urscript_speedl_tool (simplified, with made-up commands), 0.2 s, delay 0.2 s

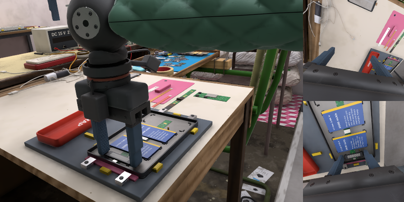R -69 226 345, 0 100 -1, 82 -1 -57, 61. L -235 18 741, 0 100 0, 88 0 -48, 110. Camera 253, -2 37 93, 100 6 0

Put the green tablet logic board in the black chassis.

right: speedl(in_tool([0.134, 0.004, -0.032, 0.00, 0.00, 0.00]), a=5)
right: rq_move(114)
left: speedl(in_tool([0.000, 0.000, 0.000, 0.00, 0.00, 0.00]), a=5)
left: rq_move(0)
